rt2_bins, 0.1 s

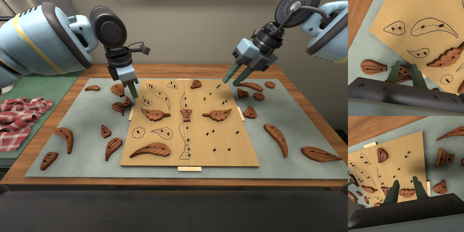R 568 -209 109, -1 33 -94, 3 -94 -33, 36. L 555 157 68, 1 0 -100, -89 -45 -1, 30. Base. Head 0 55. Camera 221 0 383, 57 0 -82, 0 -100 0

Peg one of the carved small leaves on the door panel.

0 124 141 136 148 128 128 171 128 132 126 128 129 165 185 128 128 128 128 128
